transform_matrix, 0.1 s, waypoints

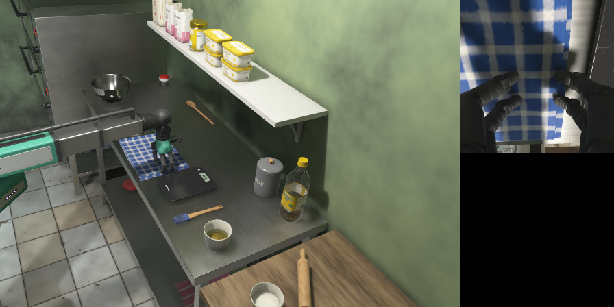R 529 583 17, 1 -1 -100, 71 -71 1, 44, tips 19 -30 146, 18 30 146, -18 30 146, -18 -30 146. Camera 1059 -688 1039, -15 81 -56, 97 24 9
matrix: 0.706 0.709 0.008 0.529 0.709 -0.705 -0.009 0.583 -0.001 0.012 -1.000 0.017; gripper: 0.044; thumb: 0.019 -0.030 0.146; index: 0.018 0.030 0.146; middle: -0.018 0.030 0.146; ring: -0.018 -0.030 0.146

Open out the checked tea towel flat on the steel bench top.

matrix: 0.707 0.707 -0.002 0.529 0.707 -0.707 -0.001 0.583 -0.003 -0.001 -1.000 0.021; gripper: 0.049; thumb: 0.018 -0.030 0.147; index: 0.018 0.033 0.148; middle: -0.018 0.036 0.148; ring: -0.018 -0.030 0.147
